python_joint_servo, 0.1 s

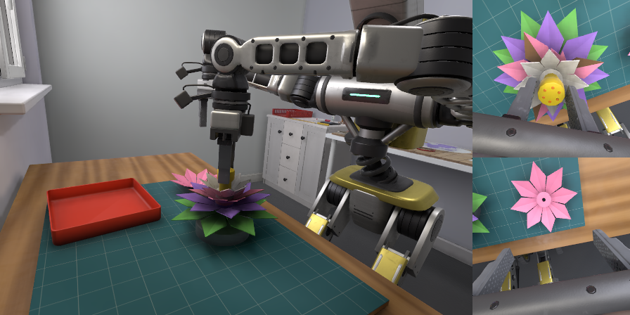R joints 116 65 -101 116 -74 97 -122, 374 -272 946, 0 0 -100, -11 -99 0, 110. L joints 101 -1 -97 65 -77 88 -159, 480 -56 894, 0 -1 -100, -70 -71 1, 41. Torso joints 300. Base. Camera 768 326 1057, -61 -75 -26, -79 61 7
right.servo_j([2.032, 1.132, -1.761, 2.030, -1.294, 1.688, -2.134])
right.gripper.move(0.110)
left.servo_j([1.757, -0.012, -1.686, 1.142, -1.349, 1.539, -2.781])
left.gripper.move(0.041)
torso.move(0.300)
base.move(0.000, 0.000, 0.000)

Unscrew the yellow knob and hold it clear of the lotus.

left.servo_j([1.755, -0.012, -1.683, 1.141, -1.351, 1.542, -2.824])
